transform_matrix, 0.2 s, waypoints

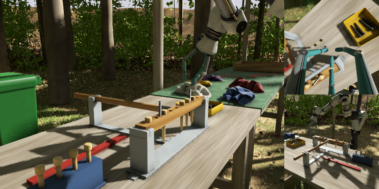R 116 -755 191, 24 -37 -90, -82 41 -39, 30, tips 0 -21 200, 18 11 199, -18 11 199. Base. Camera 636 206 369, -29 -93 -21, -95 30 -1
matrix: -0.514 -0.823 0.242 0.116 -0.832 0.411 -0.372 -0.755 0.207 -0.393 -0.896 0.191; gripper: 0.030; thumb: 0.000 -0.021 0.200; index: 0.018 0.011 0.199; middle: -0.018 0.011 0.199
base: 0.000 0.000 0.000

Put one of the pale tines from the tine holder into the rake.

matrix: -0.407 -0.891 0.202 0.190 -0.891 0.337 -0.305 -0.698 0.204 -0.304 -0.931 0.193; gripper: 0.029; thumb: 0.000 -0.020 0.199; index: 0.018 0.010 0.199
